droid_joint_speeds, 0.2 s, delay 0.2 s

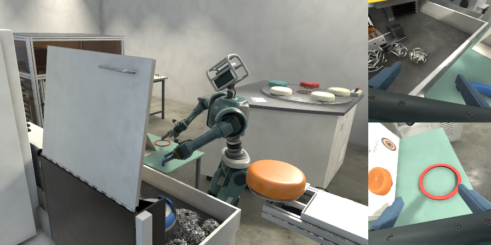R joints 46 71 -84 117 7 -77 -70, 438 -421 896, 58 -51 -64, -65 -76 1, 110. L joints 63 16 -111 112 -2 -96 -79, 436 15 906, 86 1 -51, -7 -99 -13, 110. Torso joints 466. Base. Camera 346 1738 1747, -2 -95 -32, -100 1 3

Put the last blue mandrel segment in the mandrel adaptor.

[0.00, 0.00, 0.00, 0.00, 0.00, 0.00, 0.00, 0.00, -0.09, -0.50, 0.34, -0.65, 0.56, 0.41, -0.24, 0.00, 0.000, 0.000, 0.000, 0.00]
